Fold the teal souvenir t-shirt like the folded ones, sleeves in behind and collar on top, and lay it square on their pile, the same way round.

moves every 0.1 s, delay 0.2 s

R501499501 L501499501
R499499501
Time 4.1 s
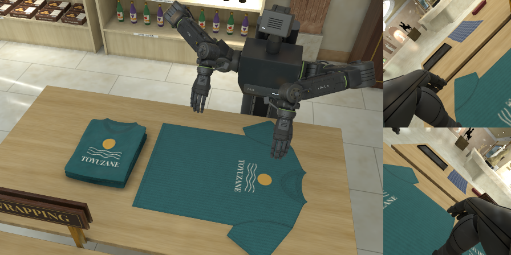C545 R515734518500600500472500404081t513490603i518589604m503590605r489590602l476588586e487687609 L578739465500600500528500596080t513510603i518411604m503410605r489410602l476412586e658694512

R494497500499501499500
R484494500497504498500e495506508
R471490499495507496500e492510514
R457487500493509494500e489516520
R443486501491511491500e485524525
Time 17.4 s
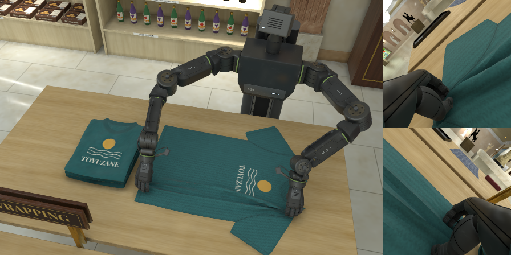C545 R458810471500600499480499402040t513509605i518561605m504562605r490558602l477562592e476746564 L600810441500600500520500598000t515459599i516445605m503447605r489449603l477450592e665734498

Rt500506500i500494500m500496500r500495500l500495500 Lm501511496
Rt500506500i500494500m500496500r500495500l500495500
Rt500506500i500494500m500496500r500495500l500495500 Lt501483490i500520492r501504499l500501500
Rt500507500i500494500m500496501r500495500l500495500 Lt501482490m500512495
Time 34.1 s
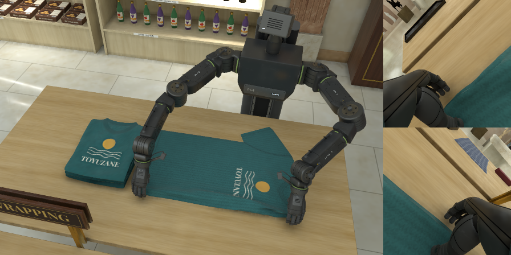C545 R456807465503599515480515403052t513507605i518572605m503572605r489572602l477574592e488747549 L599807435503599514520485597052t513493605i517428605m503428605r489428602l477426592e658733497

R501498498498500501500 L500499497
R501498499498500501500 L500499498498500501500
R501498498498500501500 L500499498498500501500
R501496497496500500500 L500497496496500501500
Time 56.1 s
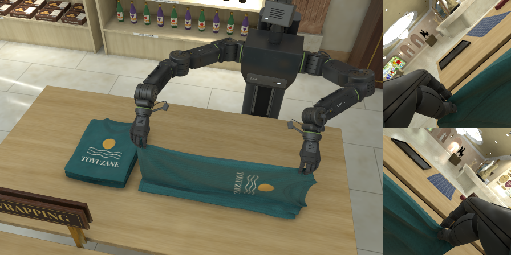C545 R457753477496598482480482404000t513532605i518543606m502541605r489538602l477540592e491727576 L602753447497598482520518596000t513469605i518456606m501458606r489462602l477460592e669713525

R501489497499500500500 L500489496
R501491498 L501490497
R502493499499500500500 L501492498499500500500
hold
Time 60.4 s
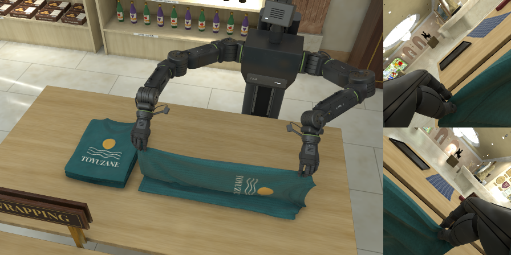C545 R457758478495598479480479404000t513532605i518543606m502541605r489538602l477540592e487729580 L602758448496598479520521596000t513469605i518456606m501458606r489462602l477460592e671714525

R504519517e488507517 L503519516
R503518517e490505517 L504519516
R503518517 L504518516
R503518517 L504518516
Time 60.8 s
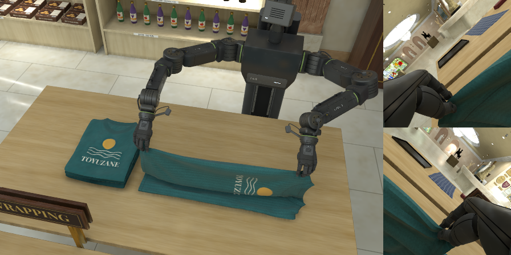C545 R458765483495598479480479404000t513532605i518543606m502541605r489538602l477540592e482731587 L603765453496598479520521596000t513469605i518456606m501458606r489462602l477460592e674715525

R504517516 L503518516
R504518516 L503518516
R503518516 L503519516
R503519516 L504519516
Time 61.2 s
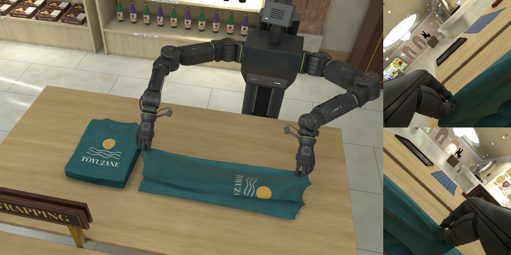C545 R459771488495598479480479404000t513532605i518543606m502541605r489538602l477540592e479732593 L605771458496598479520521596000t513469605i518456606m501458606r489462602l477460592e677718525

R504518516 L503519516
R504518516499500500500 L503519516
R504518516 L503519516499501500500e505507500
R503519516 L503519516e504506500
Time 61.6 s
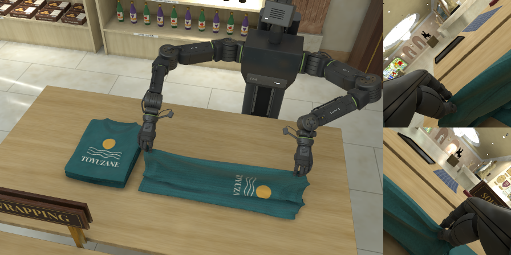C545 R460778493495598479480479404000t513532605i518543606m502541605r489538602l477540592e477734599 L606777463496598479520521596000t513469605i518456606m501458606r489462602l477460592e680721526

R503519517 L504518517
R504518517499500500500 L504518517
R504517517 L504517517
R504516518 L504516518499500501500
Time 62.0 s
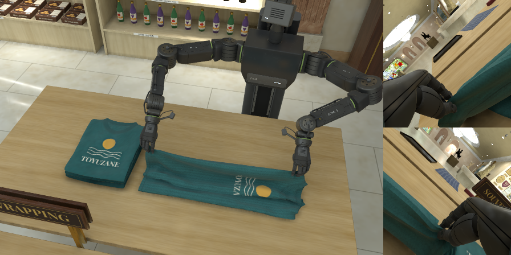C545 R461784498495598478480478405000t513532605i518543606m502541605r489538602l477540592e475736604 L607784468495598478521522595000t513469605i518456606m501458606r489462602l477460592e682723526

R504515519 L503516519
R504514520499499500500 L504515520
R504513520 L504514520
R504513521499500500500 L504513521
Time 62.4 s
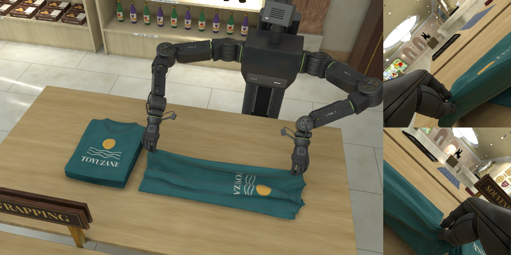C545 R463790504495597478480477405000t513532605i518543606m502541605r489538602l477540592e474738610 L608790474495597478521523595000t513469605i518456606m501458606r489462602l477460592e684726526

R504513521499500500500 L504513521499500500500e503506501
R504513521 L504514521e504506501
R504514520499500500500 L504514520499500500500e501507500
R504514519 L504515520499500500500
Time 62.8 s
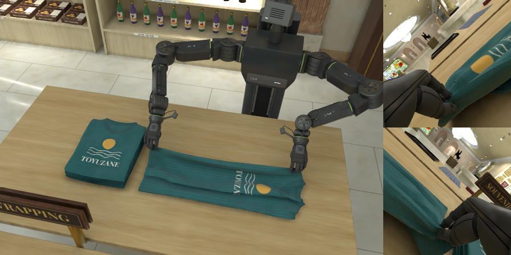C545 R464795510495597476480476405000t514532605i518543606m502541605r489538602l477540592e473740616 L609795480495597477520524595000t513469605i518456606m501458606r489462602l477460592e686729527

R505515519499500500500 L504515519
R504514519498500500500 L504515518498500500500
R504513517 L504513516
R503512515 L503512515
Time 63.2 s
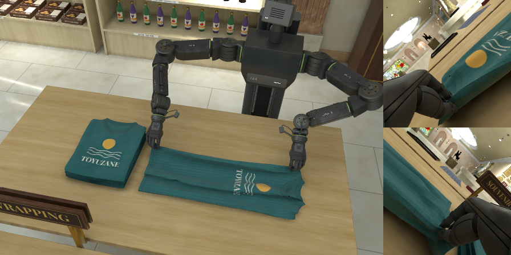C545 R465800517495597475480475405000t514532605i518543606m502541605r489538602l477540592e473742622 L611800487495597476520525595000t513469605i518456606m501458606r489462602l477460592e687732527

R503511513499500500500 L503511513499500501500
R502509511 L503510512
R502507510 L503508509
R503505507 L502506508499500500500
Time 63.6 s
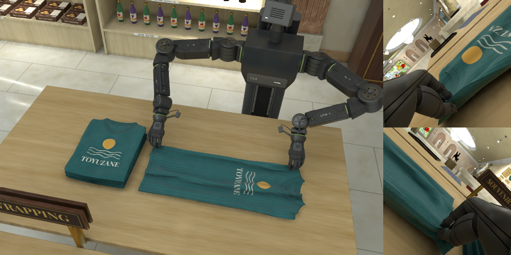C545 R466804522495596473480473406000t514532605i518543606m502541605r489538602l477540592e473743626 L612804491494596474520527594000t513469605i518456606m501458606r489462602l477460592e688736527

R502504506 L501504506
R501503504 L501503504
L501501502
hold
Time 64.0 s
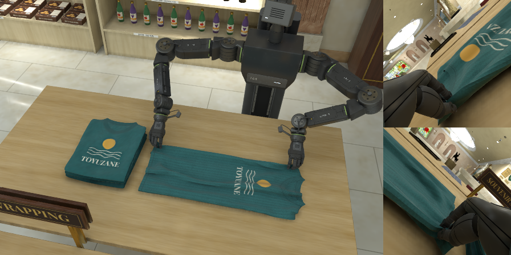C545 R467807524495596473480473406000t514532605i518543606m502541605r489538602l477540592e473744628 L612807494494596473520527594000t513469605i518456606m501458606r489462602l477460592e688738527

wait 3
R500499500
R500499499499500501500
R500499499
hold
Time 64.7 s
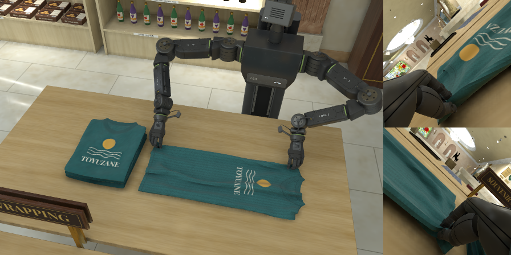C545 R467807524495596473480473406000t514532605i518543606m502541605r489538602l477540592e473744628 L612807494494596473520528594000t513469605i518456606m501458606r489462602l477460592e688738527

R500499500500500500500
hold
hold
R501499501
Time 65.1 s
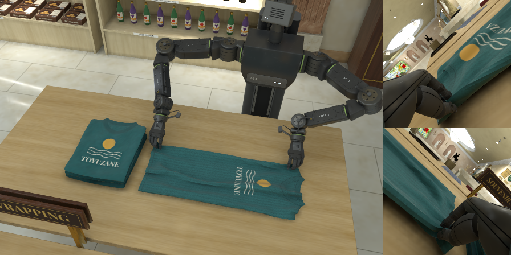C545 R467807524494596473480472406000t514532605i518543606m502541605r489538602l477540592e473744628 L612807494494596473520528594000t513469605i518456606m501458606r489462602l477460592e688738527

hold
R501499502 L501500502
R501499503 L501500503
R501499505501500500500 L502499505e499497500
R502499507 L502499507501500500500
R502499509 L502499508
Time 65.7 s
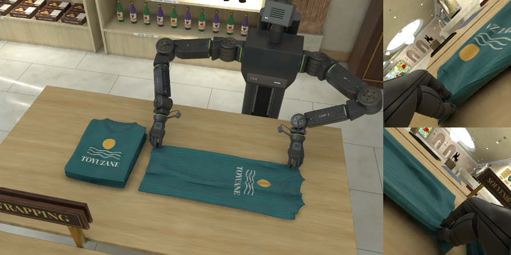C545 R467807524494596473480472406000t514532605i518543606m502541605r489538602l477540592e473744628 L612807495494596473520528594000t513469605i518456606m501458606r489462602l477460592e688738527

R502498509501500500500 L502500509502499500500
R502498510 L503500508
R502499509502500499500 L503500508
R502499509 L503499508501500500500
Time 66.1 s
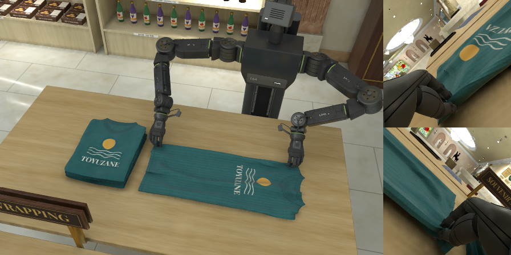C545 R467807527494596474480473406000t514532605i518543606m502541605r489538602l477540592e473744630 L613807497494596474520527594000t513469605i518456606m501458606r489462602l477460592e689737527

R502499509 L502499509
R502499508501499500500 L502499507501500500500
R501499507 L502500506501500500500
R501499504501500500500
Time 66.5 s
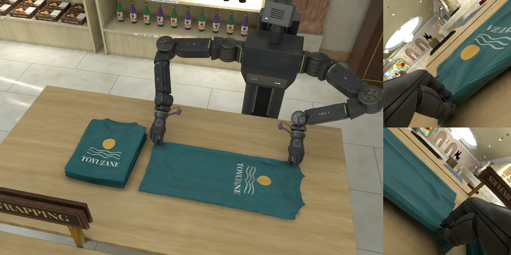C545 R468807529495597475480475405000t514532605i518543606m502541605r489538602l477540592e473744633 L613807499494597475520525595000t513469605i518456606m501458606r489462602l477460592e689738528

hold
hold
hold
hold
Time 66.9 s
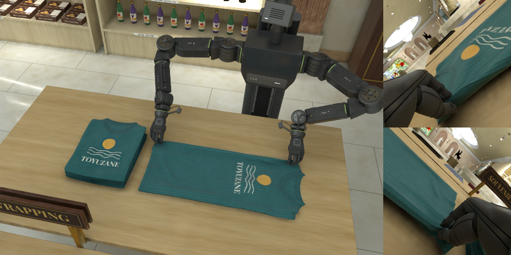C545 R468807531495597476480476405000t514532605i518543606m502541605r489538602l477540592e473744634 L614807501494597476520524595000t513469605i518456606m501458606r489462602l477460592e690738528

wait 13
R501499502501500500500t503532483i497482491m502494496r500503501l499502500 L501499502501500500500t504466483i498518492m503508496r500497501l499498500
R502499503t501511495i499500499m501507500r499513502l497511502 L501499503502500499500t502487494i499498499m501495499r499489502l498489502
R502499504502500500500t499485500i500522501m501524501r499528501l498526501 L501499504t500514499i500480500m501476501r499471502l499472501
R502499504502500500500t499474500i500526500m501529501r499526500l500528500 L501499504502500499500t500525500i500476500m500475500r500474500l501470500
R501499504502500500500t499469500i499523499m501521500r501521498 L501499504502500500500t499530500i500478499m501479499r500478499
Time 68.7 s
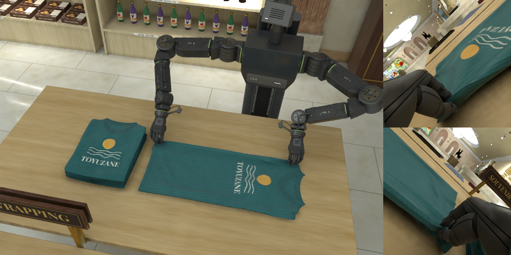C545 R468807531496597477480477405000t514534604i519546606m502545605r489545604l474546593e473743634 L614807501495597477520523595001t513468605i517454606m503454606r489455603l475454593e690737528

R501498504502500500500t500482499i499514498m501512499l501511498 L502499504502500500500t500518500i500486499m501488499r502490498
R501498504502500500500t500494499i499505499r501505499l502505499 L502499504502500500500t500505499i500494499m500495499r501495499l501497499
R501498505502500500500l502503499 L502499504502500500500m500498500r501498499l500497499
R501499505503500500500t500501500 L501499504503500499500l500498499
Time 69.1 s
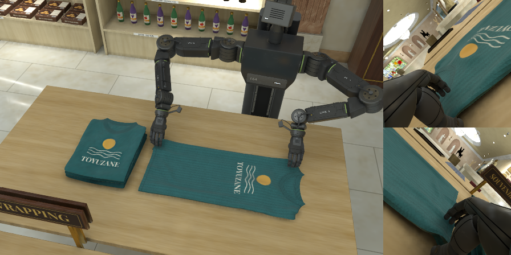C545 R468807533496598480480479404052t513506604i518571605m503570605r489570602l475571592e473743634 L614807503496598480520521596052t513494605i518430605m503429605r489430603l476428593e690737528

R501499504 L501499504l500499499
R502499504502500499500 L501499505503500499500
R502498504502500499500 L501499505
R502498504 L501499505502500500500
